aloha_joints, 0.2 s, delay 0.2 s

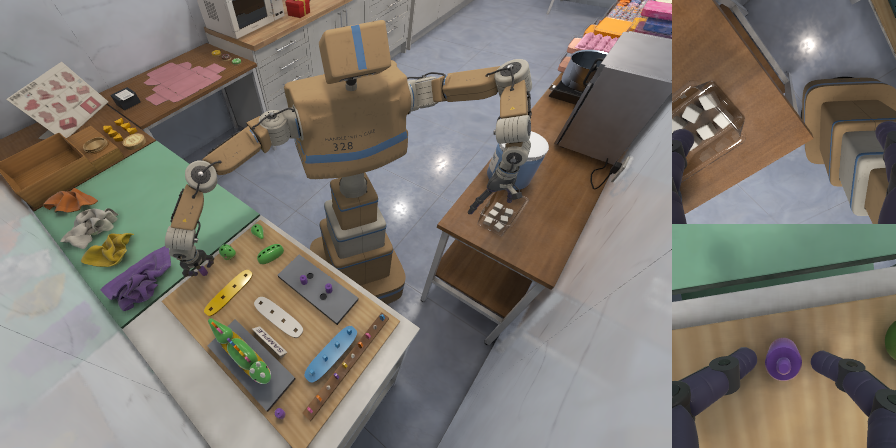R joints 84 69 -124 48 -69 15 -39, 217 -695 847, -24 -9 -97, -37 93 0, 38, tips 0 -28 146, 0 27 146. L joints 123 38 -127 88 -75 26 -134, 431 358 1042, 0 0 -100, 0 -100 0, 126, tips 0 75 146, 0 -74 147. Torso joints 546. Base. Camera 997 -312 1915, -60 13 -79, 29 96 -7
[2.152, 0.661, -2.219, 1.543, -1.307, 0.446, -2.345, 1.00, 0.000, 0.075, 0.146, 0.000, -0.074, 0.147, 1.471, 1.207, -2.172, 0.841, -1.198, 0.263, -0.672, 0.30, 0.000, -0.028, 0.146, 0.000, 0.027, 0.146, 0.546, 0.000, 0.000, 0.000]

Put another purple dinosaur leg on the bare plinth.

[2.152, 0.661, -2.219, 1.543, -1.307, 0.446, -2.345, 1.00, 0.000, 0.075, 0.146, 0.000, -0.074, 0.147, 1.472, 1.207, -2.173, 0.842, -1.198, 0.262, -0.672, 0.21, 0.000, -0.021, 0.146, 0.000, 0.021, 0.146, 0.546, 0.000, 0.000, 0.000]
